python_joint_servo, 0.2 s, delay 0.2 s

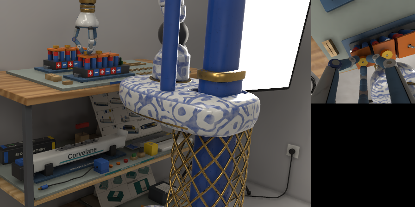R joints -31 7 -7 121 1 52 163, 382 146 988, 0 0 -100, -76 -66 0, 21, tips 0 -19 146, 17 8 146, -15 10 146. Torso joints 518. Base. Camera -907 1133 1186, 65 -72 -24, -73 -68 5
arm.servo_j([-0.545, 0.116, -0.124, 2.114, 0.014, 0.913, 2.840])
arm.gripper.move(0.021)
arm.move_thumb(0.000, -0.019, 0.146)
arm.move_index(0.017, 0.008, 0.146)
arm.move_middle(-0.015, 0.010, 0.146)
torso.move(0.518)
base.move(0.000, 0.000, 0.000)

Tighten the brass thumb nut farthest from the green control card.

arm.servo_j([-0.545, 0.115, -0.125, 2.113, 0.013, 0.915, 2.840])
arm.gripper.move(0.025)
arm.move_thumb(0.000, -0.022, 0.146)
arm.move_index(0.019, 0.009, 0.146)
arm.move_middle(-0.017, 0.011, 0.146)
